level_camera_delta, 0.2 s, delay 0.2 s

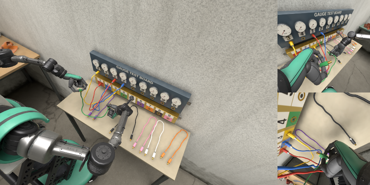R -154 844 545, -86 18 48, 18 98 -3, 1, tips 18 36 105, 18 59 106, 6 45 63, -10 43 56, -22 42 51. L -304 702 553, 30 75 -58, -78 -15 -60, 2, tips 16 -35 105, 20 -60 108, 6 -45 62, -10 -44 56, -22 -43 50. Base. Camera 967, 7 77 63, 100 -8 0

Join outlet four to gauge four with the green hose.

R539528547505537516499t503519489i505479485m500500500r500500500l500500500 L500500500500500500498t503490496i501510494m500499499r500500500l501500500 B500500500
